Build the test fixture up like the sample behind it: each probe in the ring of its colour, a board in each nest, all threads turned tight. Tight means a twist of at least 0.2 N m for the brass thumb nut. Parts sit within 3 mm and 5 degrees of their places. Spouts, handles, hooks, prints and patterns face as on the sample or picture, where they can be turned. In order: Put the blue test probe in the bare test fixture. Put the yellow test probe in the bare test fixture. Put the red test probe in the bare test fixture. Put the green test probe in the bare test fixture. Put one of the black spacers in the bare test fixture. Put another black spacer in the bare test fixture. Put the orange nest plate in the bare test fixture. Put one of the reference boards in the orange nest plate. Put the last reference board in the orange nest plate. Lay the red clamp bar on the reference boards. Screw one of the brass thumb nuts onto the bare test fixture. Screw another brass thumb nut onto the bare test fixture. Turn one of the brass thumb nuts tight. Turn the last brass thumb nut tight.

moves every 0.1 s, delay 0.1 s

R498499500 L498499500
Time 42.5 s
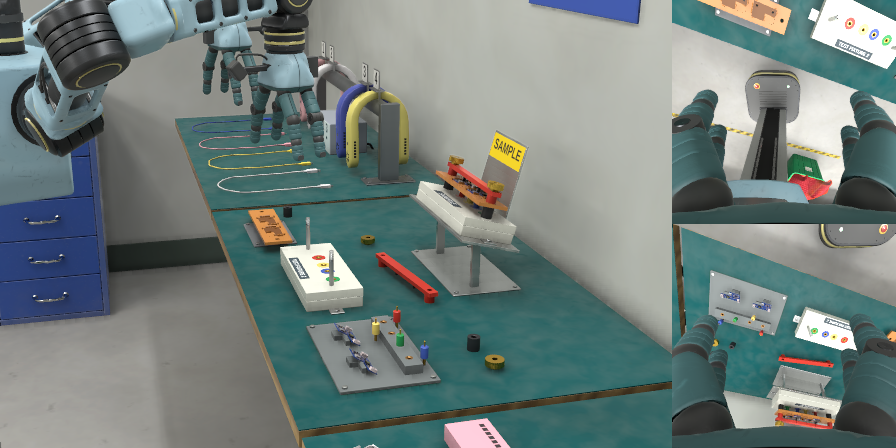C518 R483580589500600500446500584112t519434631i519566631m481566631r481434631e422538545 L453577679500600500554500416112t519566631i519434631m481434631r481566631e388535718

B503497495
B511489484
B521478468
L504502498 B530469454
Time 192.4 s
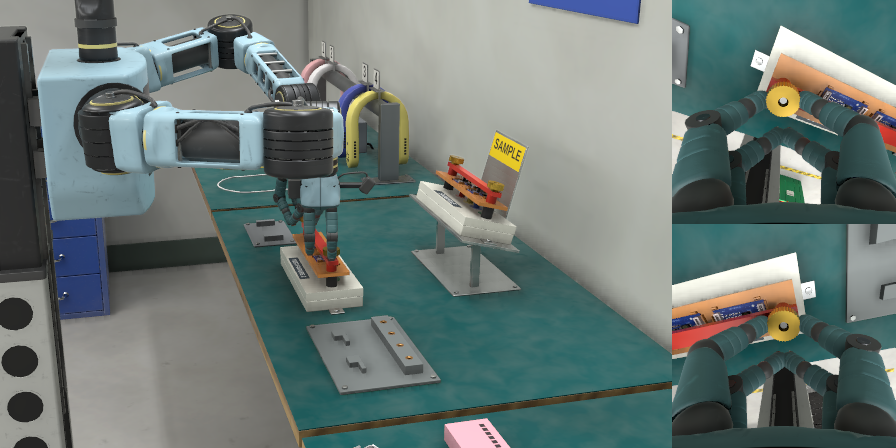C518 R495634623500600499482499402021t518481630i519518630m481505626r481496626e489570548 L484635666500600500542500409021t519518630i519481630m481494626r481504626e446561731

R505499510500574499500 L500499513500574500500e494502507
R507499508500574499500 L502499512500574499500e494502507
R509499507500575499500 L504499511500574499500e495504506
R510499505500575499500 L507499510500574499500e496504505
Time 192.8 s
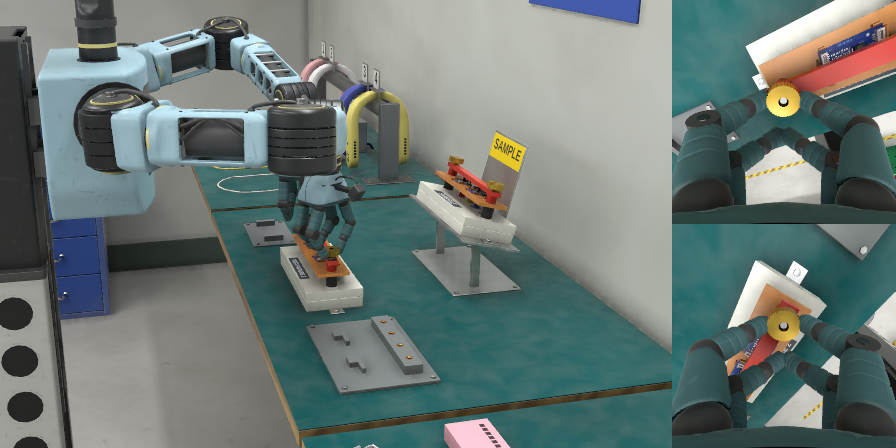C518 R497634626500600499416499446021t518481630i519518630m481505626r481496626e490570551 L484635670500600500463500407021t519518630i519481630m481494626r481504626e444562733

R510499502500574499500 L509499509500574500500e499502501
R510499500500574499500 L510499507500574500500
R510499497501574499500 L511499504500574500500
R509499495500574500500 L512499502500574499500
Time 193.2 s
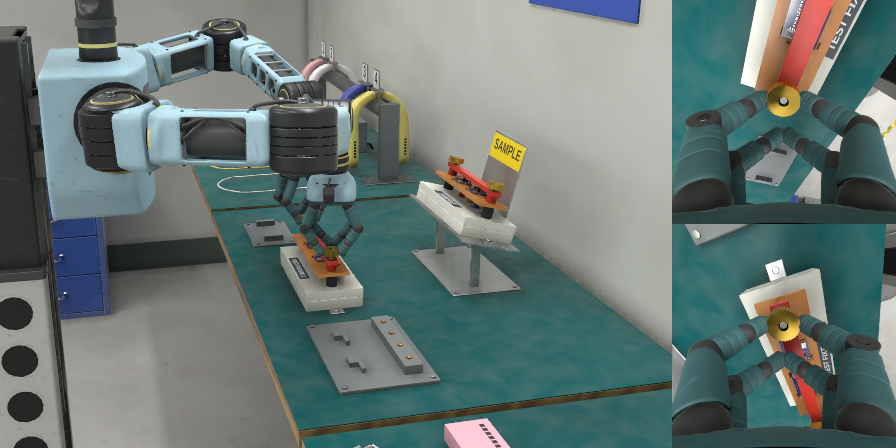C518 R500635627500600499403500525021t518481630i519518630m481505626r481496626e490570552 L486635673500600500407500464021t519518630i519481630m481494626r481504626e444563734

R508499493500574500500 L512499499500574499500
R507499491500573500500 L511499497500573499500
R504499491500566499500 L509499496500565500500e507501493
R502499492500555499500 L507499495500554500500
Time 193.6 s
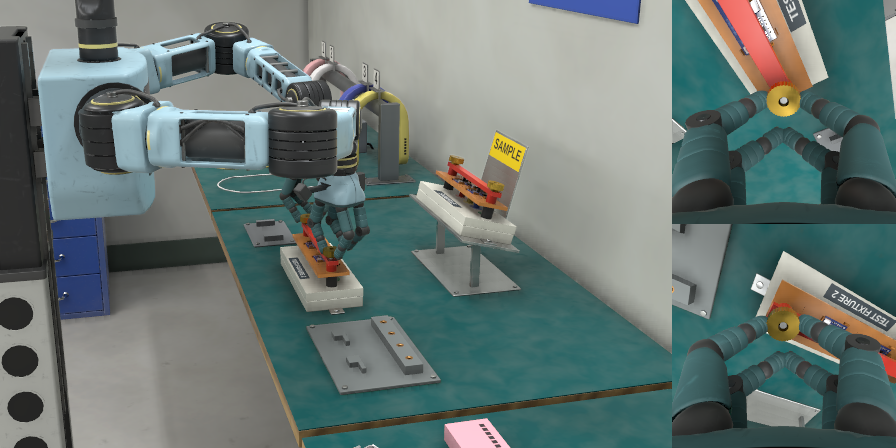C518 R503635624499600500451500587021t518481630i519518630m481505626r481496626e489571549 L490635673500600500410500543021t519518630i519481630m481494626r481504626e445564733

R501499494500536500500 L504499496500536500500
R500499497
R500499499500508500500
Lt499478491i501536479m500522486r500479486
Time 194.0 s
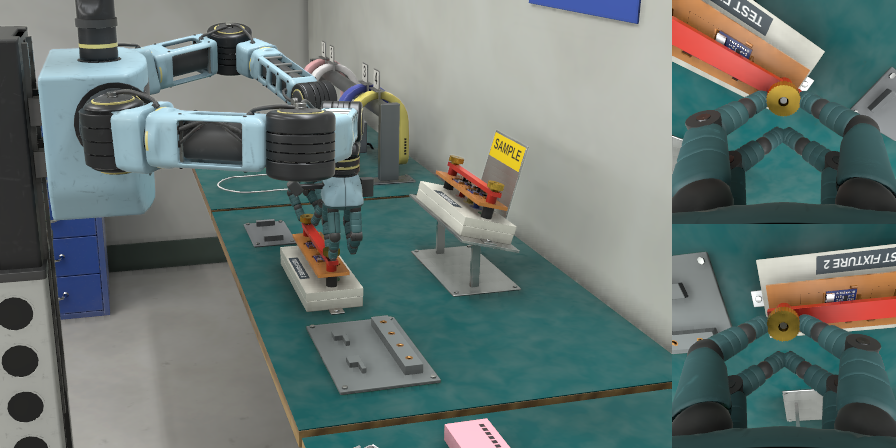C518 R504635623500600500488500599021t518481630i519518630m481505626r481496626e489571548 L492635672500600500433500574021t519518630i519481630m481494626r481504626e446564732

Lt499484494i501529486m500515492r500486492
Lt500489497i501522491m500508496r500493497
R499499500t500523490i499464480m500477485r500523485 Lt500491497i501517494m500506497r500495497
R499499500500498500500t500508498i500487496m500492496r500508496 L499499501500498500500t500497499i500506498m500502499r500498499
